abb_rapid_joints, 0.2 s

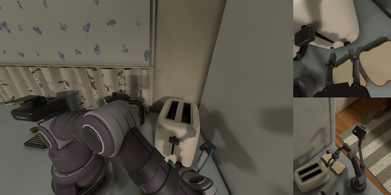R joints 62 59 -6 77 -65 42 -46, 248 -167 836, 45 49 -75, 51 -83 -24, 35. Camera 54 -265 1170, 54 74 -41, 81 -59 0
MoveAbsJ [62.5,58.8,-5.6,77.1,-64.5,42.0,-45.8], vmax, fine, tool0;
g_MoveTo 34.6;

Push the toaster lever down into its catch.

MoveAbsJ [58.9,37.5,-14.0,94.8,-68.4,39.4,-49.0], vmax, fine, tool0;
g_MoveTo 0.0;
